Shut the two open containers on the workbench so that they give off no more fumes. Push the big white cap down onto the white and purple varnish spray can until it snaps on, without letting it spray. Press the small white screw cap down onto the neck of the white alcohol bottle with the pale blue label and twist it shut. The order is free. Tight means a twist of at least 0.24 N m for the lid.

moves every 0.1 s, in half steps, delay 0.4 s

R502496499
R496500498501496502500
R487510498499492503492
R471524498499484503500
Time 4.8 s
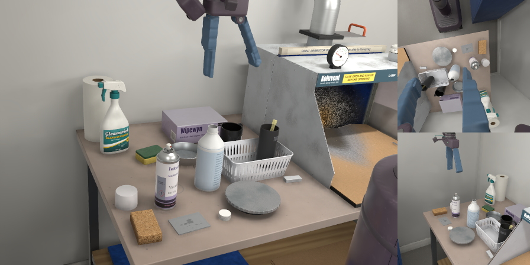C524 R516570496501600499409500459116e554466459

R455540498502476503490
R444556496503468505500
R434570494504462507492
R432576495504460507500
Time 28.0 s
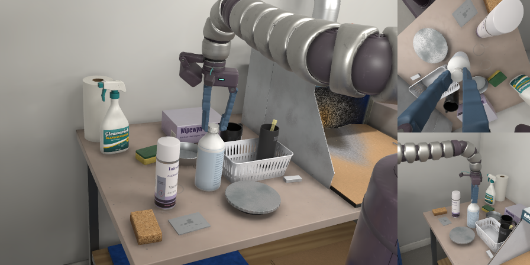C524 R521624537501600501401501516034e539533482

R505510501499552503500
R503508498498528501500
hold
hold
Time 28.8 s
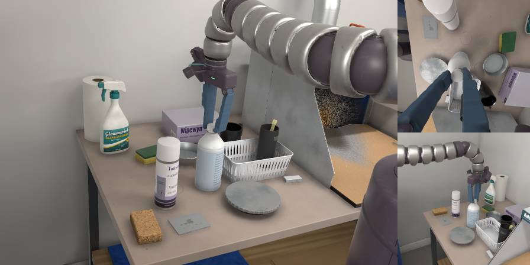C524 R522624540501600500435500576034e540535486

R506516499500536500500
R505516497500534500500
R505518497501528502500
R503518498501524502500
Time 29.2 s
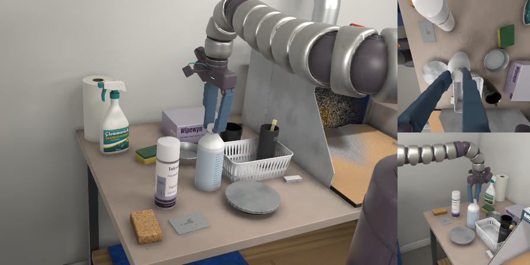C524 R523624540500600500450500587034e541535486

R499498498500494500500
hold
hold
hold
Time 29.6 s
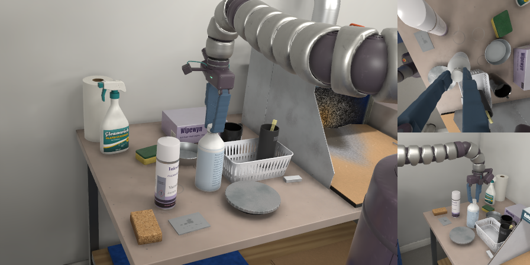C524 R524624540500600499469501595034e542535487

hold
R502502499
R502506499501502502500
R502510499
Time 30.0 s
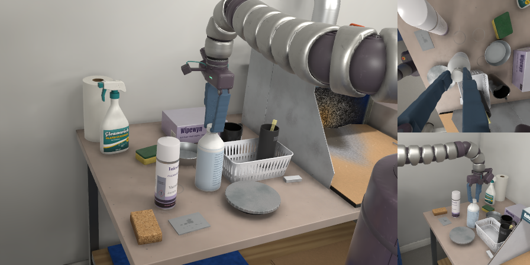C524 R523624541501600500463501593034e541535487

R502514499501502502500e501476506
R503516501501512502500
R504516500501520502500
R499498498500498500500
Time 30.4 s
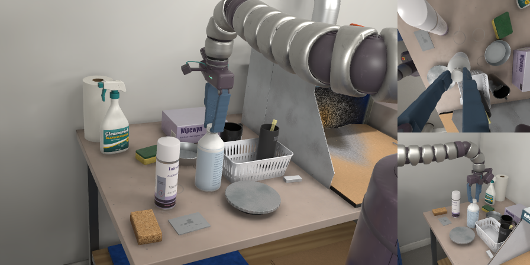C524 R523624541500600500463501593034e541535487

hold
hold
hold
hold
